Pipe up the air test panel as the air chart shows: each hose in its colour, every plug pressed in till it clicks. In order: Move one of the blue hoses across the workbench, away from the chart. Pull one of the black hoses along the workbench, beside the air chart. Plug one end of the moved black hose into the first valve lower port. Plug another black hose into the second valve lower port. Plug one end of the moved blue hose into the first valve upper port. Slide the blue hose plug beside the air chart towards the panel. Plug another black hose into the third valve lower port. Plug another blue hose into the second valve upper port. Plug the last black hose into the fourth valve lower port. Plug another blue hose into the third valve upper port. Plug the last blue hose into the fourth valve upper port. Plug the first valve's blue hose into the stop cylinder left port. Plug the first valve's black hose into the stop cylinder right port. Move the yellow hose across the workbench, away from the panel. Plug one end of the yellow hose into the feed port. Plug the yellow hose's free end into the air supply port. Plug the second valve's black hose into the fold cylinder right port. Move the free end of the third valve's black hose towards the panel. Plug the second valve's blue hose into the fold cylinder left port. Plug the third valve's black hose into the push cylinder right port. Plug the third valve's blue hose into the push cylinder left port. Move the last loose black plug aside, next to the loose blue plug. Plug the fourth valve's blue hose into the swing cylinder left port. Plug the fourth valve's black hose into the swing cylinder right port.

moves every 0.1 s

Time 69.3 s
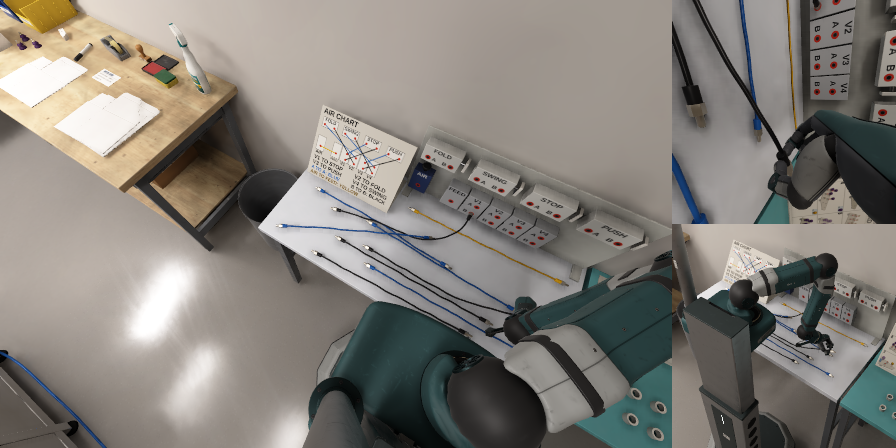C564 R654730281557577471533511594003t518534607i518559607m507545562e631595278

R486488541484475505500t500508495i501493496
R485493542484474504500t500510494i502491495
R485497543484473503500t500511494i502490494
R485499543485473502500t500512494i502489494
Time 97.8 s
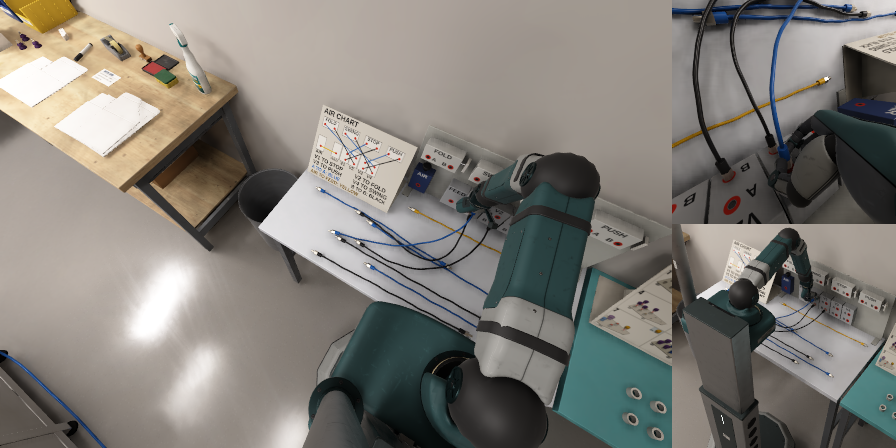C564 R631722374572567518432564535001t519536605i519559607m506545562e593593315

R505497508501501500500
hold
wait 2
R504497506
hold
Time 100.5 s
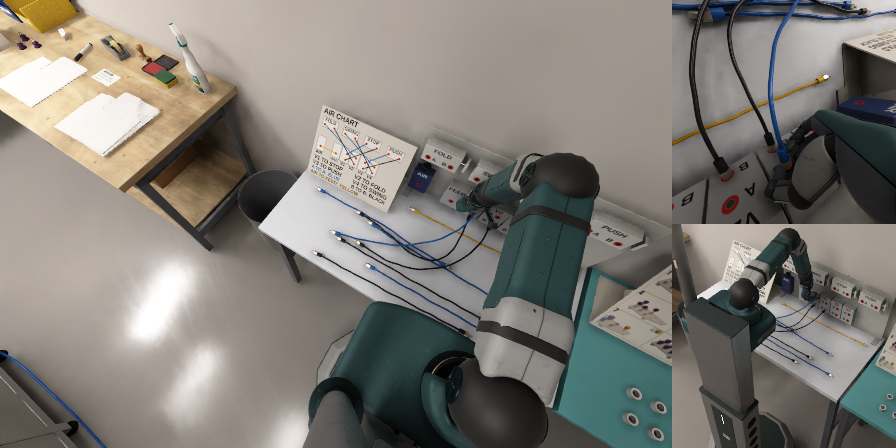C564 R630722374572566518432564536013t517528607i517567608m506544572e592593314

R491490489500499500500
R487485485
R482479483501501501500
R477477484502503502500
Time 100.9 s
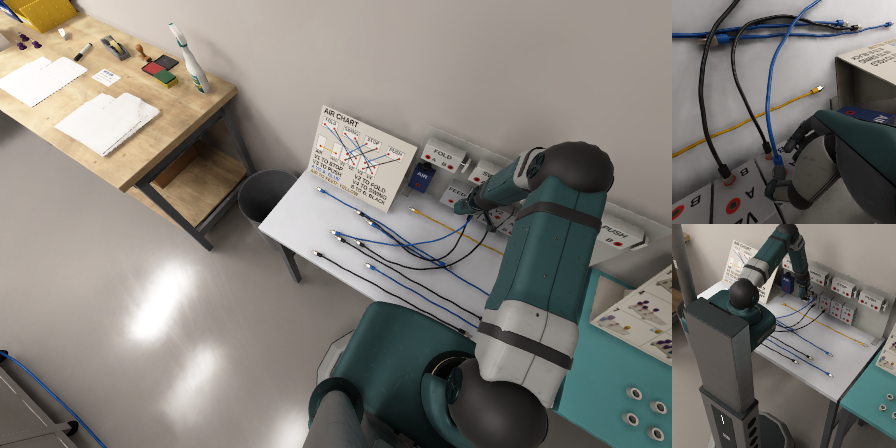C564 R625716368572567519432563537013t517528606i517567608m506543574e590584313

R471482491504508504500
R465490499507514507500
R458499507509519511500
R453505512511523514500
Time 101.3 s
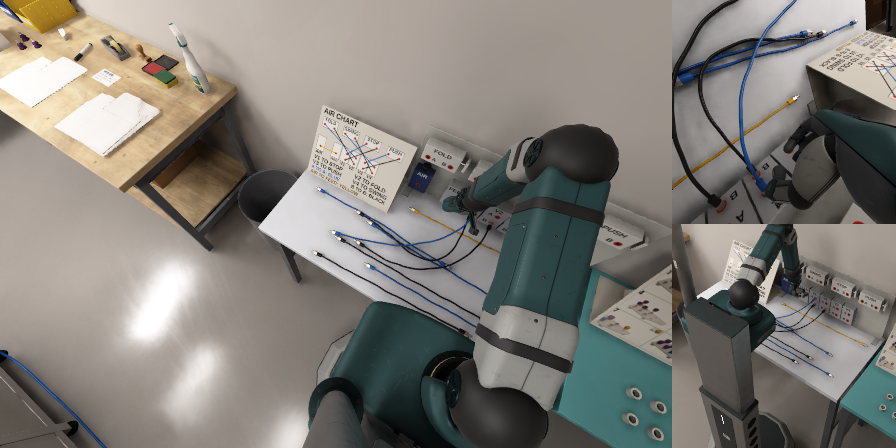C564 R610711367568572513434552554013t517528606i517567608m506543574e583577313

R451509513512524516500
R451510513512524517500
R452510512511522517500
R453510511510521517500
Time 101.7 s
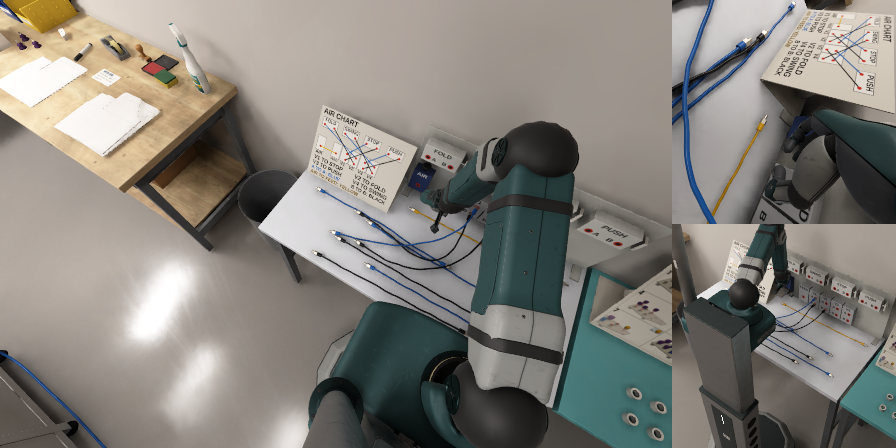C564 R593715371555584505447530579013t517528606i517567608m506543574e574580316

R452511509510521519500
R450511509510521520500
R449511508509520521500
R449510509508520522500
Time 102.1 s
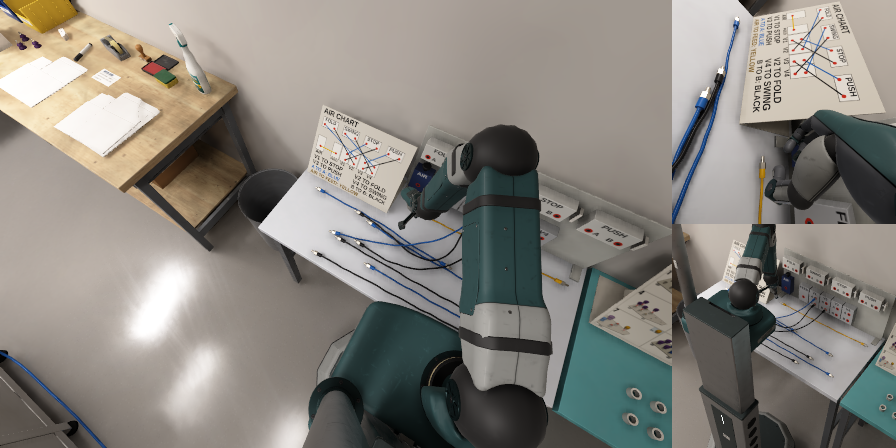C564 R569721376528596505472503596013t517528606i517567608m506543574e564585319

R453510511508519523500
R457509513507519522500
R458509513506518523500
R457508514506518524500
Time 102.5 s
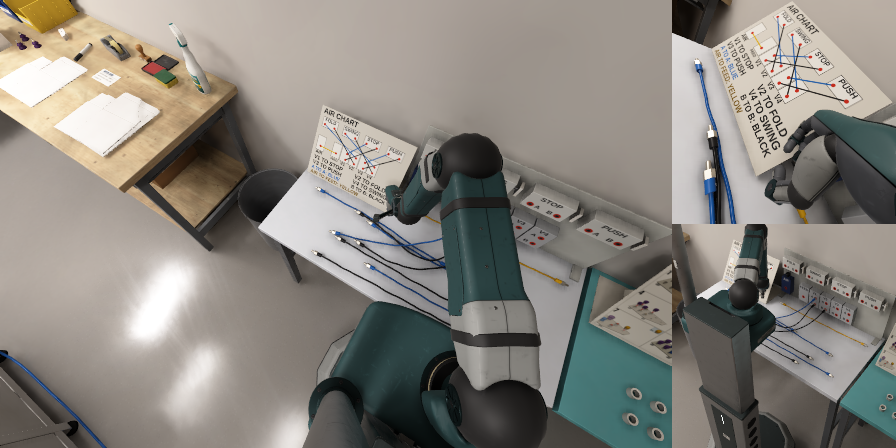C564 R550725381497599511501489599013t517528606i517567608m506543574e555591322

R455508514506518526500
R455509512505517526500
R456509511504515525500
R458510510503512523500
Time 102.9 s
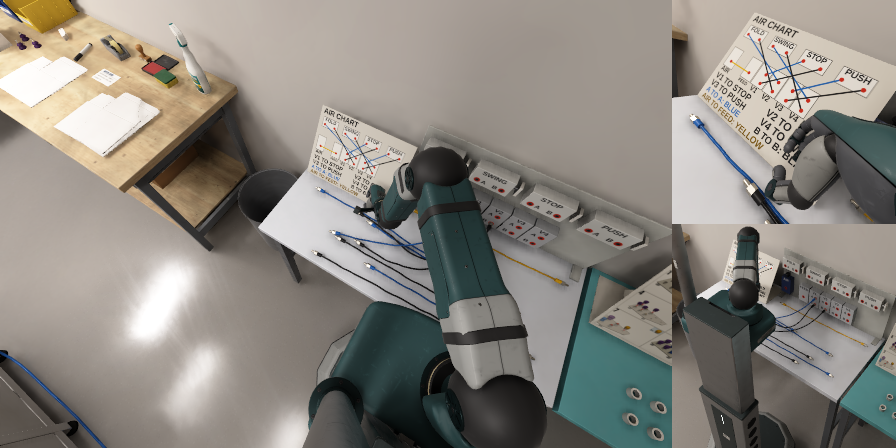C564 R530728387466591522529488595013t517528606i517567608m506543574e546601322

R457512510502509520500
R456514511501507518500
R458515510501504515500
R464514509500503511500
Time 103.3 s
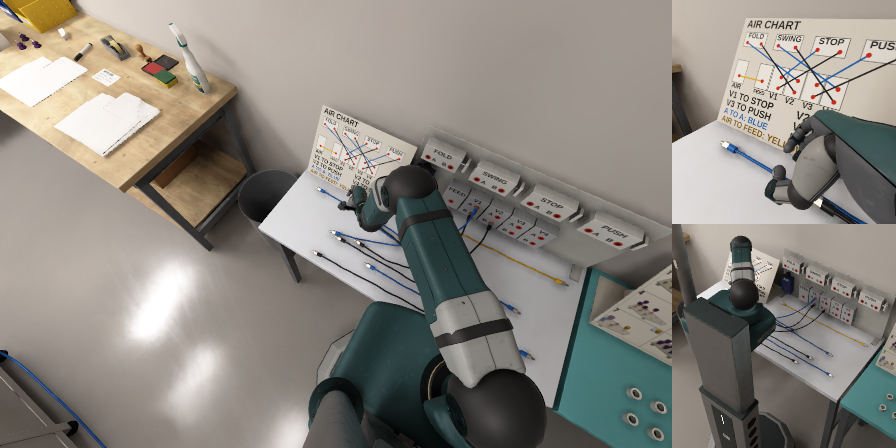C564 R512734392446579528541496591013t517528606i517567608m506543574e538612321

R473510506500501508500
R482507504500501505500
R492504502
R497501501500500501500
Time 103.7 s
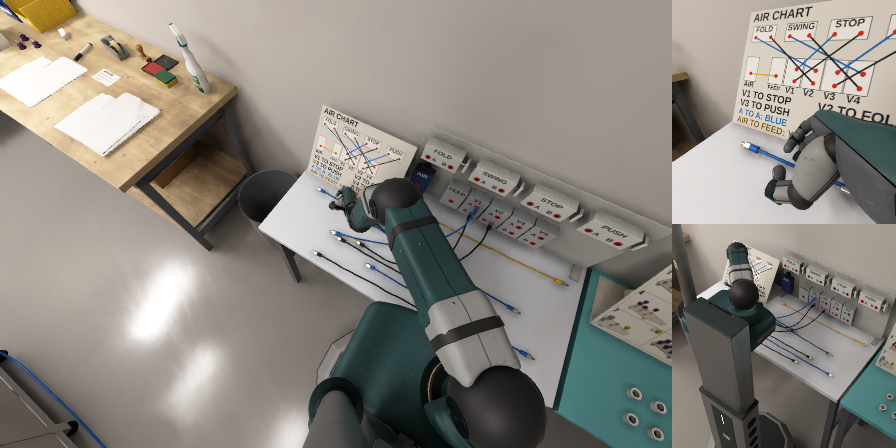C564 R503737394440575528543500590013t517528606i517567608m506543574e534618320

R500499500
hold
R500500501
R496502506t500503499i500497499m500500499
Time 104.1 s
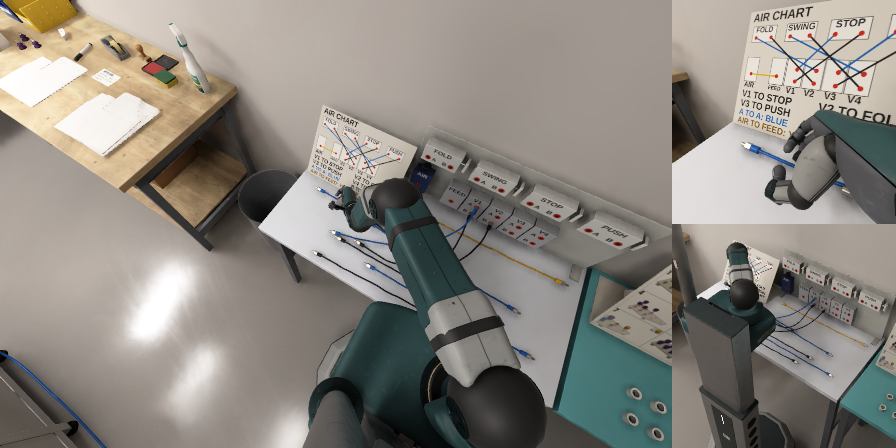C564 R503737395440574529543500590012t517528606i517566608m506543574e534618320

R490505512500499500500t500501500i500499500m500500501
R484509520500498500500t500502499i500498499m500500499
R481511526t500500501i500500501m500500501
R480512528500498500500
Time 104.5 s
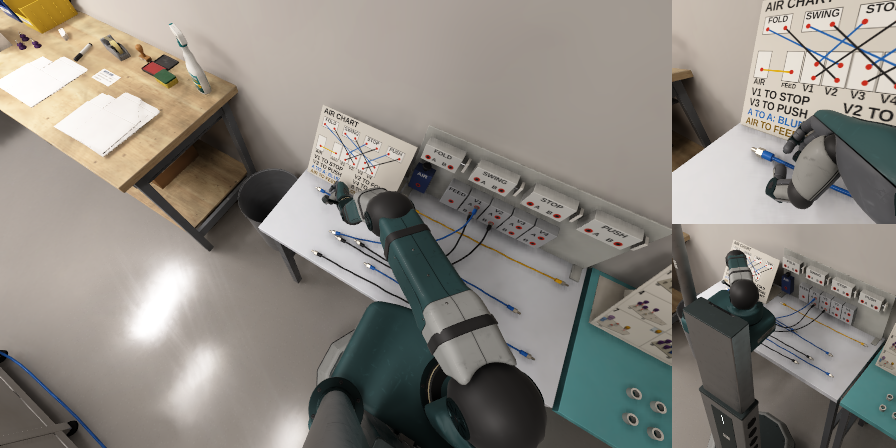C564 R495741403439574527541500591010t517529606i518565608m506543574e532627318

R482512526t500499500
R488513518501499500500
R494515510
R499514504
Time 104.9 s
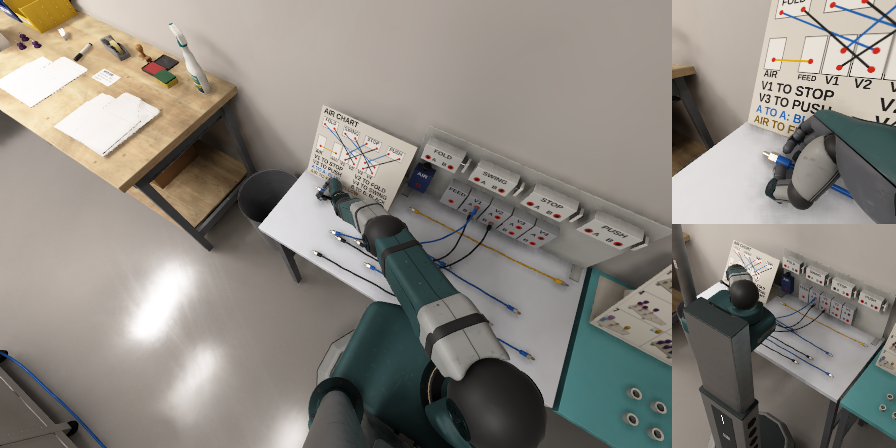C564 R490747410438574526539500592011t517529606i518565608m506543574e532643313

R501510501
R502505500
hold
R501503499
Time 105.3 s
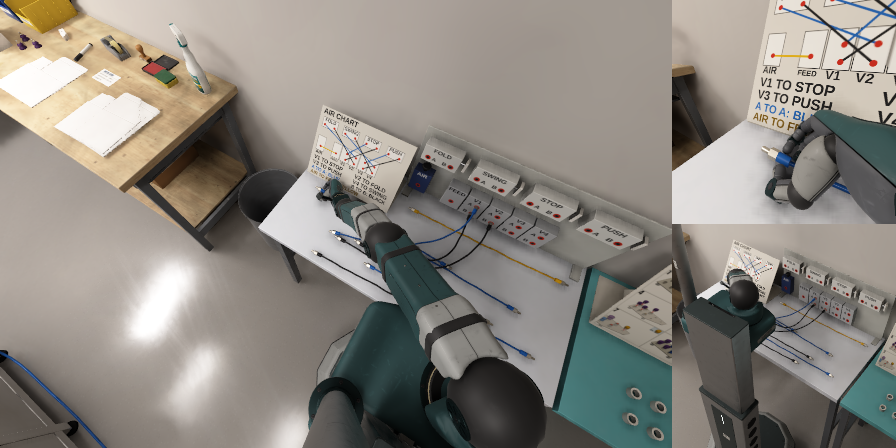C564 R490748411438574527539499592010t517529606i518564608m507543574e533648312

Rt500505501i500495500
hold
R500503499t500504500i500495500
Rt499498500
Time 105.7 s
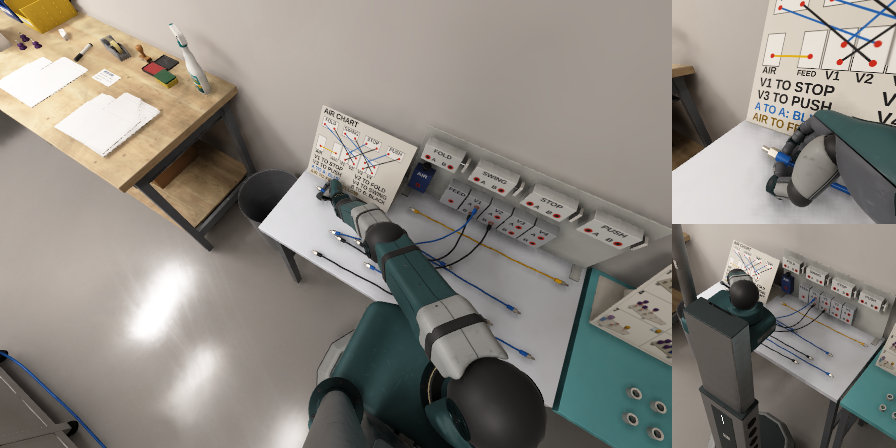C564 R490748411438574527539499592005t518532607i518560608m507543574e533648312

R500502499t500503497i501495497m500500499
Rt501510495i502490495m500500497
Rt501515493i503486492
Rm500500497
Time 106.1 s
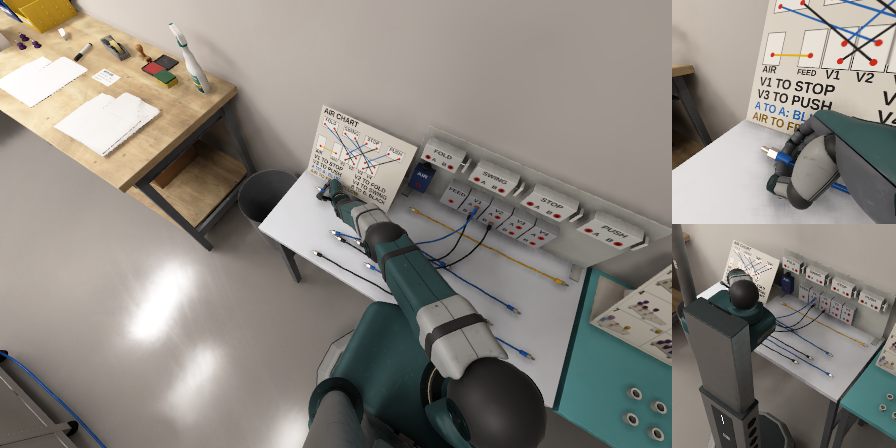C564 R491748410438574527539500592003t518533606i519557606m507544572e533648312

Rt501515493m500500497
Ri502488494m500500497
Rm500500497
R503499498i501487493m500500497
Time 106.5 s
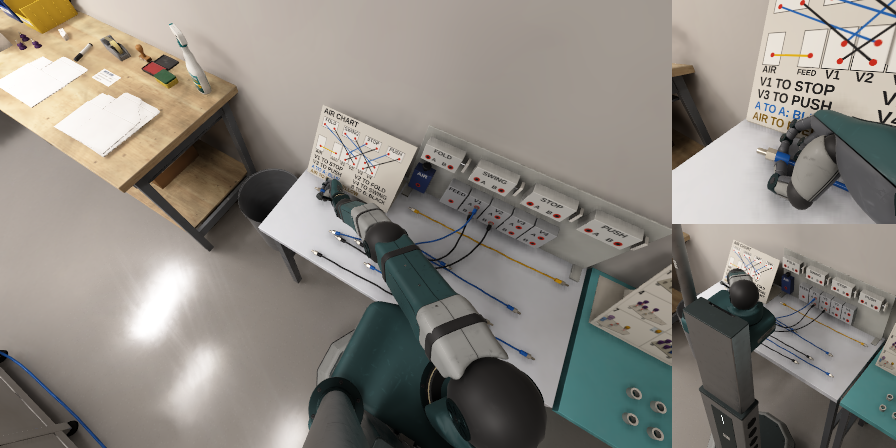C564 R491748410438574527539500592002t518534606i524557607m506544569e533648312

R507496495500501500500
R514495491500502501500t502515492i499487492m500500497
R519495487501503502500t502511495i501489495m500500497
R524497483501504502500t501507497i501493497m500500497
